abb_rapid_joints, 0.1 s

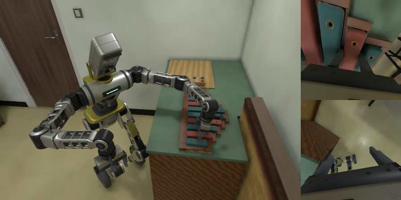R joints 101 42 -91 85 -82 97 -137, 502 -229 899, 0 0 -100, 0 -100 0, 110. L joints 83 36 -75 57 -92 100 63, 550 281 817, -13 -12 -98, 67 -74 0, 47. Torso joints 270. Base. Camera 1030 -365 1652, -66 45 -60, 61 79 -7
T_ROB_R: MoveAbsJ [101.1,42.3,-90.8,84.6,-82.4,97.4,-137.3], vmax, fine, tool0;
T_ROB_R: g_MoveTo 110.0;
T_ROB_L: MoveAbsJ [82.7,36.4,-74.7,57.3,-91.9,100.4,63.2], vmax, fine, tool0;
T_ROB_L: g_MoveTo 46.9;
Set_torso [269.6];
Set_base [0.0,0.0,0.0];

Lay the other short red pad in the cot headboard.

T_ROB_L: MoveAbsJ [82.9,36.4,-74.7,57.4,-91.8,100.7,63.4], vmax, fine, tool0;
T_ROB_L: g_MoveTo 57.8;
Set_base [-0.3,0.0,0.0];
